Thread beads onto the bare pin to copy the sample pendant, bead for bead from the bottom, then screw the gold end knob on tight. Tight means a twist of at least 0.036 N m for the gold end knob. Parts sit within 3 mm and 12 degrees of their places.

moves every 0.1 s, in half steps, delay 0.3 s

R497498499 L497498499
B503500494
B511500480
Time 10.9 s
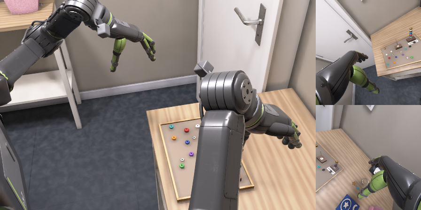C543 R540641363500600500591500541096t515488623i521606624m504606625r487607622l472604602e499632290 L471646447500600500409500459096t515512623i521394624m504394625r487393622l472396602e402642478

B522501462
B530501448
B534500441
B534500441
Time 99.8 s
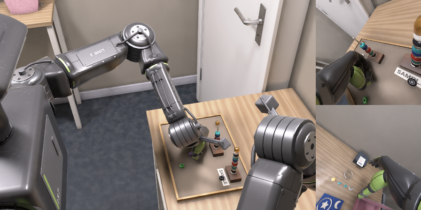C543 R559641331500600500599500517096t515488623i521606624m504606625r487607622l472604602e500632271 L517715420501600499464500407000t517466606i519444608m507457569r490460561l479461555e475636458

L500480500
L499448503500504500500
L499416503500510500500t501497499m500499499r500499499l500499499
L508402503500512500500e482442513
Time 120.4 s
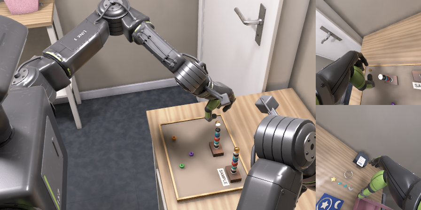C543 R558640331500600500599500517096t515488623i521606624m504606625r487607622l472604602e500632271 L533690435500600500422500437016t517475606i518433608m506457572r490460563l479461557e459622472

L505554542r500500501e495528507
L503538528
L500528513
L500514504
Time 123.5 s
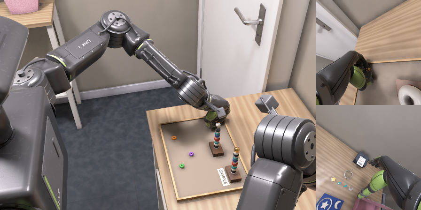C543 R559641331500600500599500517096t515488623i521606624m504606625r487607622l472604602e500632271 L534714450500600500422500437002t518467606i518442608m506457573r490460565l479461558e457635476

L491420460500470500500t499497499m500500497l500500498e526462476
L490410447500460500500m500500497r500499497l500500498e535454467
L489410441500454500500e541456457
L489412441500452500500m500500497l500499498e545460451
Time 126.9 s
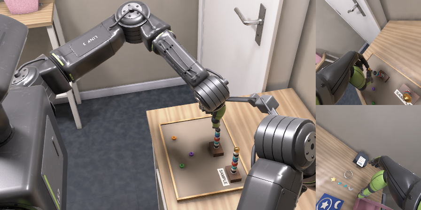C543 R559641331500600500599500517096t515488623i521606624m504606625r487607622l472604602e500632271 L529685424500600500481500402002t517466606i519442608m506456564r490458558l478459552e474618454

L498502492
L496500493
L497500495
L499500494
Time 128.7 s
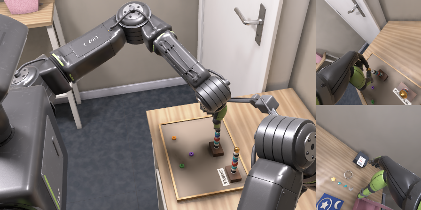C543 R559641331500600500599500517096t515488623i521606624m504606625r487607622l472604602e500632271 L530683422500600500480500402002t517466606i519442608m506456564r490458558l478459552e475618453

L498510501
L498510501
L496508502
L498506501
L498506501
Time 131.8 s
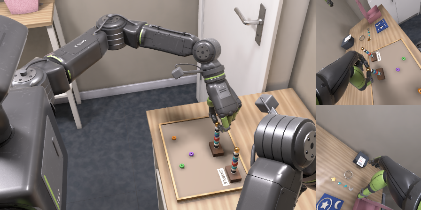C543 R559640331500600500599500517096t515488623i521606624m504606625r487607622l472604602e500632271 L530688422500600501466499594002t518466606i519442608m506456564r490458557l478459552e457639476

hold
hold
hold
Lt500498499
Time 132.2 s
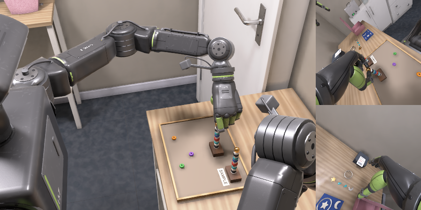C543 R559641331500600500599500517096t515488623i521606624m504606625r487607622l472604602e500632271 L530688422500600499495501600002t518466606i519442608m506456564r490457557l478459552e462640471

Lt500499500i500502499
Lt500501500i500499500
L497500499500492500500t500503500i500497500
L500500500500456500500t500505501i500495500
L498498501502418499500t499508502i499492500m500501504r500502503l500501502
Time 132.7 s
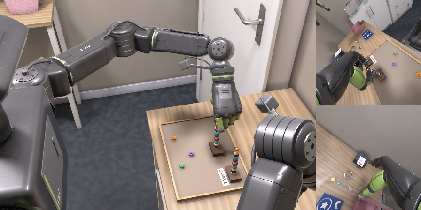C543 R559641331500600500599500517096t515488623i521606624m504606625r487607622l472604602e500632271 L530688422500600500495500600003t518466606i518442608m506456564r490457557l478459552e462640471

Re502500504 L496496502499408498500t499504500i499494499m500500506r500503504e446470540
L498496501499412498500t499501499i499497499m500500506r500503504l500501505e458464528
L500496500499418498500m500500506r500500505e472470516
L499498498499422498500e484476508
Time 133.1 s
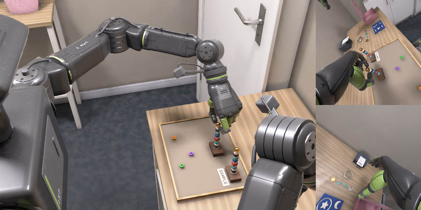C543 R559641331500600500599500517096t515488623i521606624m504606625r487607622l472604602e500632271 L530689422499600501456499590012t518473607i518435608m506456566r490459559l478460553e456640476

L497496499500424500500t500499500r500499503l500500502e493476504
L497498499498424501500m500500501r500500502e506476495
L497498499500420500500m500500501r500500502e520482486
L497498499500416500500l501501501e531490480
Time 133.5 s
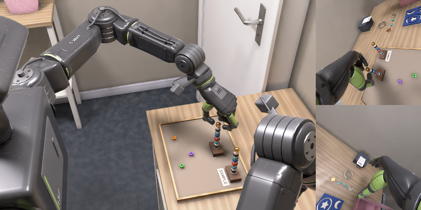C543 R559640331500600500599500517096t515488623i521606624m504606625r487607622l472604602e500632271 L530688422500600500413500550012t517473606i517433607m506456573r490460564l478460557e449633480

L498496501500406500500e547490468
L498496501500396500500e564490453
L497498499502392499500e573494440
L496496497502390499500e576496429
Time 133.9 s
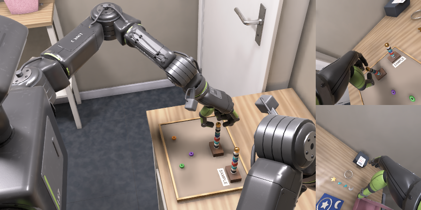C543 R558640331500600500599500517096t515488623i521606624m504606625r487607622l472604602e500632271 L530688422500600499402499482012t517472606i517433607m506457574r490460566l479461559e455628476

L495498498501390502500e572502424
L495498498499390503500e566490421
L495500498500390504500e558466414
L496498497501390502500e548448407
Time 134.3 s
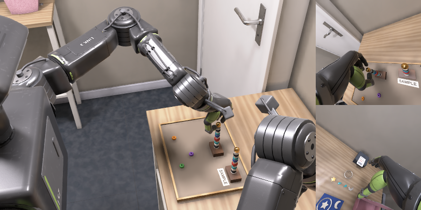C543 R559641331500600500599500517096t515488623i521606624m504606625r487607622l472604602e500632271 L530688422501600499436500423012t517472606i517433607m506457574r490460566l479461559e466628467

L496498496501390502500e538456410
L496494497500394500500e531476422
L497494499500428500500e519494453
L497498499500472500500e510504479
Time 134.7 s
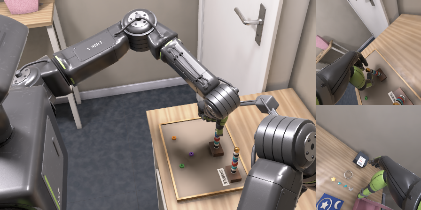C543 R559641331500600500599500517096t515488623i521606624m504606625r487607622l472604602e500632271 L530689422501600500513500401012t517472606i517433607m506457574r490460566l479461559e478621450

Le504504494
L496500502498500501500
hold
L498498501500500500500t500497500i500503500
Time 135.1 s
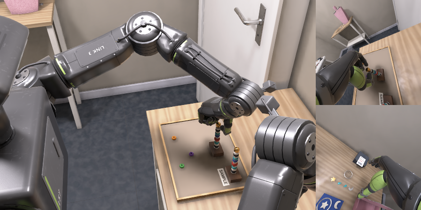C543 R559641331500600500599500517096t515488623i521606624m504606625r487607622l472604602e500632271 L530688422501600500553500415012t517472606i517433607m506457574r490460566l479461559e482618439

Lt500495500i500505500
hold
Li500505500
Li500505500
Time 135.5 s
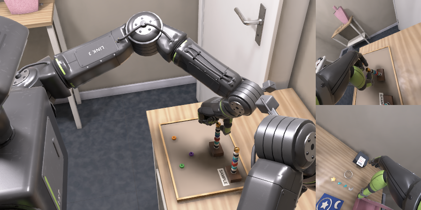C543 R559641331500600500599500517096t515488623i521606624m504606625r487607622l472604602e500632271 L530688422501600500553500415010t517471606i517435608m506457574r490460566l479461559e482618439

Lt500499500
L498498501500504500500t500502500i500501500
L498498501500538500500t500500499i500502499m500500499r500500499
L499498503500582500500t501496497i501504497m500500497r500500497l500499498
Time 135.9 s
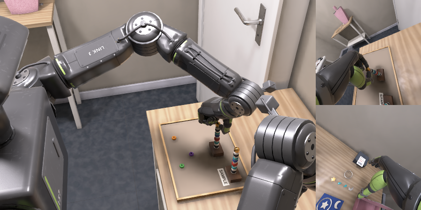C543 R559641331500600500599500517096t515488623i521606624m504606625r487607622l472604602e500632271 L530688422501600500553500415004t517467606i518440608m506457574r490460566l479461559e482618439

L497498504500606500500t501494497i501506497e469464546
L497498504500610500500m500500497r500500497l501500497e462466554
L499496503499612498500t500494498i501506498m500500497r500500497l501500498e453474563
L499498503499612498500m500500497l501500498e446486571
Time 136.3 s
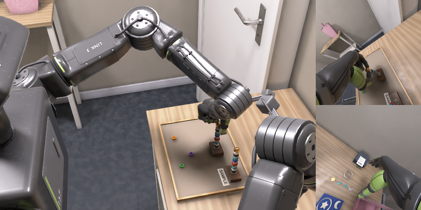C543 R559641331500600500599500517096t515488623i521606624m504606625r487607622l472604602e500632271 L530689422500600500515500401003t518467605i518442607m506456572r490460564l479461558e480616442

L499496503500610500500t500494498i501506497m500500497r500500497l500500498e440496577
L501496502500610500500t500494498i501507497m500500497r500500497l500500498e435506577
L500498500500610500500m500500497l500500498e433530580
L500496500499608498500m500500497r500499497l500499498e434540575
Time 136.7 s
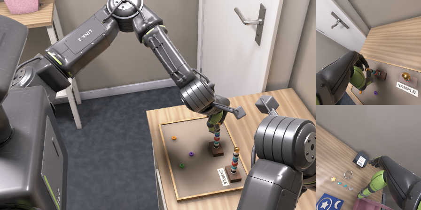C543 R559641331500600500599500517096t515488623i521606624m504606625r487607622l472604602e500632271 L530688422500600500437500422001t518466605i518442608m507456569r490460561l480460555e470610456

L501498502497596499500e446530553
L501498502497580499500m500499498l500499498
L500498500497568499500m500499498r499499499
L500498500500566500500
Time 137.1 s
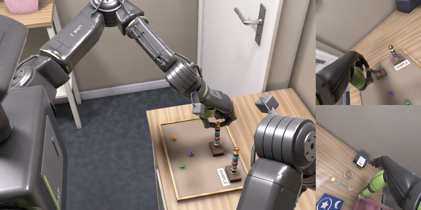C543 R559640331500600500599500517096t515488623i521606624m504606625r487607622l472604602e500632271 L530688422500600500400500492001t518466606i518443608m507456565r491459558l479460553e456614472

L502496499500564500500e495532512
L502496499500564500500r500499499l500499499e502556513
L500498500500566500500e509568509
L498498501499574498500e518574500
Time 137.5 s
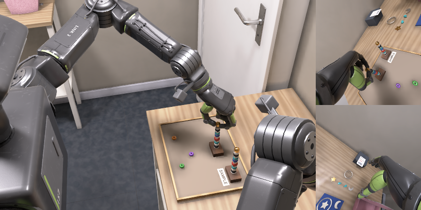C543 R559641331500600500599500517096t515488623i521606624m504606625r487607622l472604602e500632271 L530688422499600500410499543001t518466606i518443608m507455563r490458557l479459551e450618477

L498498496499582498500e531576487
Re501504502 L496500497500584500500e546558471
L496498497500584500500e555532462
L498496496500570500500e549512460
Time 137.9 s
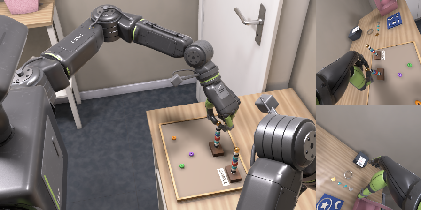C543 R559641331500600500599500517096t515488623i521606624m504606625r487607622l472604602e500632271 L530688422500600500443500582001t518466606i518443608m507455563r490458556l478458550e452631479

L498496496500538500500
L497496499i501505497r500499500
Lt501497499i501503498
Lt500498499m500500501r500500501l500500501
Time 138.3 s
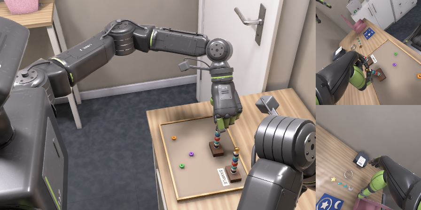C543 R559641331500600500599500517096t515488623i521606624m504606625r487607622l472604602e500633271 L530688422499600500494500600001t518466606i518443608m507455563r490458556l478458550e461640472

Lm500500502l500501502
Lr500501502
Lt500499499i500502499m500500501r500500501
Lt500499500i500501500m500500499r500500499l500499499
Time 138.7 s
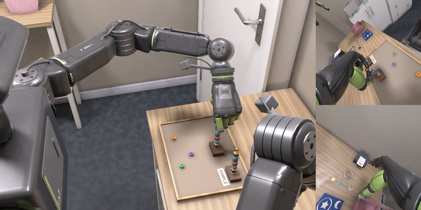C543 R558641331500600500599500517096t515488623i521606624m504606625r487607622l472604602e500632271 L530688422499600500495500600002t518466606i519443608m507455563r490457556l478458551e462640471

Lt500502500i500498500
Lt500504500i500496500
L497498499500482500500t500507500i499492499m500500501r500500501l501501501
L498498501502442499500t500506501m500501505r500501504l500500503
